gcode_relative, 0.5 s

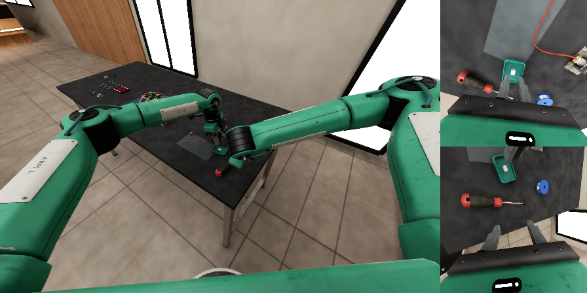R 540 -126 109, 49 -21 -85, 68 -51 52, 60. L 680 -34 67, -5 -16 -99, 92 -39 1, 18. Camera 137 -6 582, 70 -5 -71, -7 -100 0

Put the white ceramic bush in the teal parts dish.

T2 G91 G1 X9.4 Y16.3 Z59.2 A0.0 B0.3 C0.0 S63.3
